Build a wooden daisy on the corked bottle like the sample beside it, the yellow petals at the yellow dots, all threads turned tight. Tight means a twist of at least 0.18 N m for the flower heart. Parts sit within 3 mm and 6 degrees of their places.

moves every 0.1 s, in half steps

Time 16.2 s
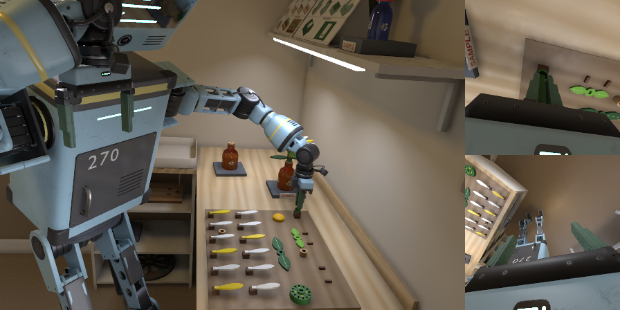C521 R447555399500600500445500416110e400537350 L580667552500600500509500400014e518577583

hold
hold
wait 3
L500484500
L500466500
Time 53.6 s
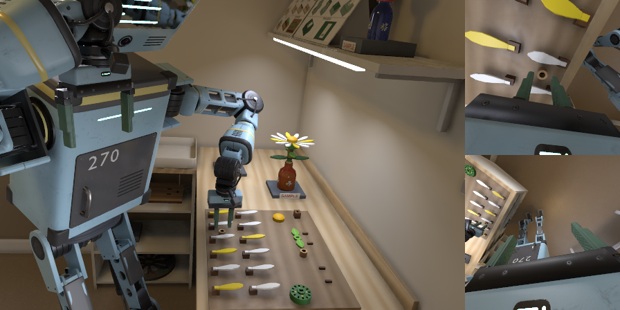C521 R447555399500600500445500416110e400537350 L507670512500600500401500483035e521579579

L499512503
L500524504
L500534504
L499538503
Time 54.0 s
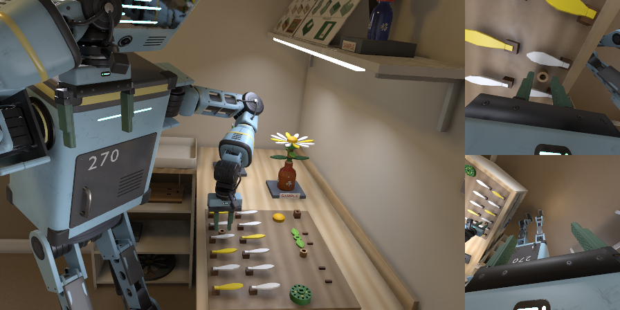C521 R447555399500600500445500416110e400537350 L507674512500600500401500483035e521581578

L498530501
L500518500
hold
L500502500
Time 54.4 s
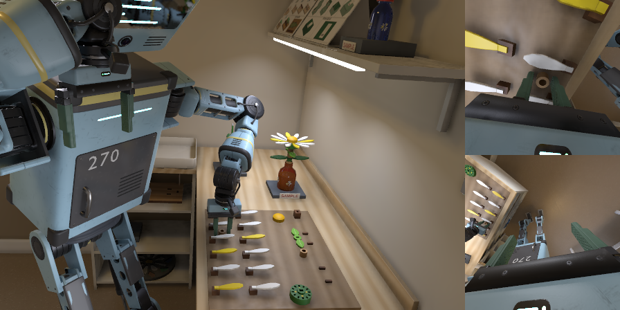C521 R447555399500600500445500416110e400537350 L506679512500600500401500483035e522583576

L500500500500500500477
hold
hold
hold
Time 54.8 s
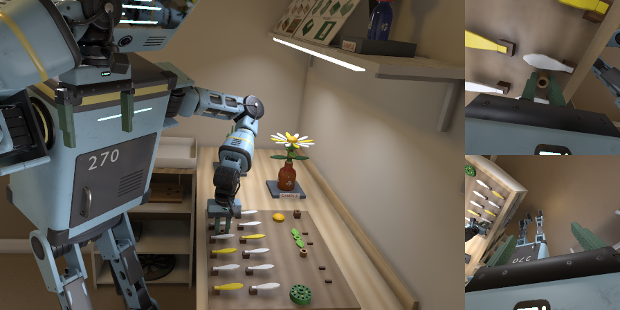C521 R447555399500600500445500416110e400537350 L506679512500600500401500483023e522583576

hold
hold
L501478502
L505456509500498500500
L516434535500492500500
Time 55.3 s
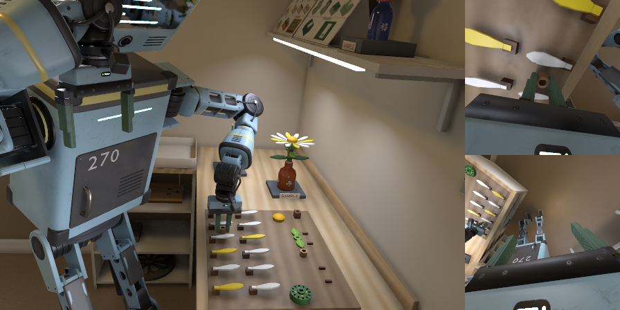C521 R447555399500600500445500416110e400537350 L507674513500600500402500483023e521580579

L527424565500484500500
L532422590500478500500
L529430606501476502500
L525436613501474502500
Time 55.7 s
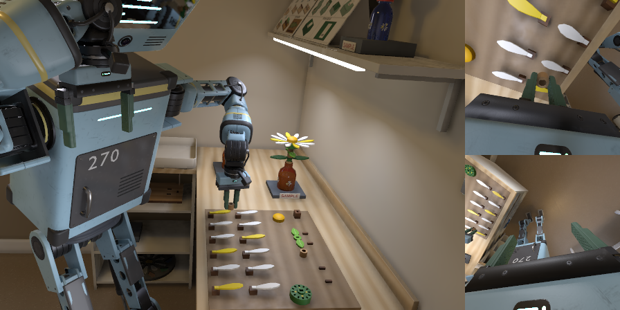C521 R447555399500600500445500416110e400537350 L513658531500600500405500469023e502569599

L520438618500474500500e358464574
L516444618502474499500e359476557
L513448620500474500500
L510448624501474502500
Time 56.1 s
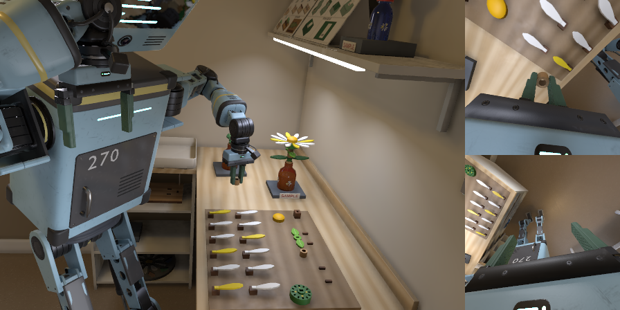C521 R447555399500600500445500416110e400537350 L518645556500600499413500451023e472562613

L508450625503474501500e392478514
L506454624502474499500e405486505
L504456625500474500500e421486500
L502456626501476502500e438486497
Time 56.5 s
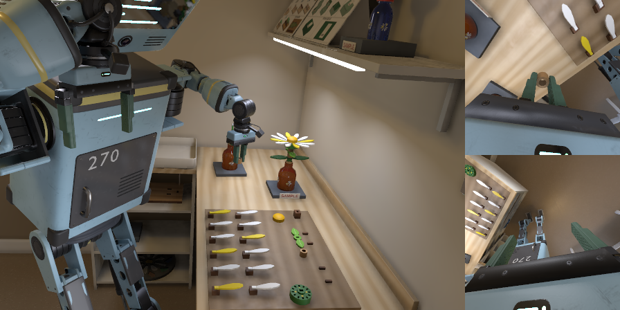C521 R447555399500600500445500416110e400537350 L519635584500600499424500435023e452558615

L500456627502476499500e449490495
L499460628502474499500e465492495
L498460627500474500500e477492497
L496462628501476502500e492494498
